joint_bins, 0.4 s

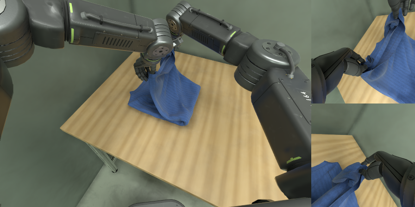R joints 89 18 -86 52 61 -64 45, 732 -135 201, 1 0 -100, 99 -10 1, 0, tips 15 41 102, 19 52 107, 2 41 103, -11 40 103, -24 42 92. L joints 115 3 -119 84 89 -73 117, 557 -33 201, -6 -16 -98, -82 -56 15, 0, tips 16 -43 101, 18 -53 107, 3 -41 103, -11 -40 102, -24 -43 92. Torso joints 712. Base. Head -6 52. Camera 131 -8 576, 62 -6 -79, -10 -99 0

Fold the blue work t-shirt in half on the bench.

139 165 132 171 134 110 131 0 128 128 128 128 128 128 128 128 128 128 128 128 128 128 128 136 121 147 120 155 130 108 0 128 128 128 128 128 128 128 128 128 128 128 128 128 128 128 128 128 128 128 128 128
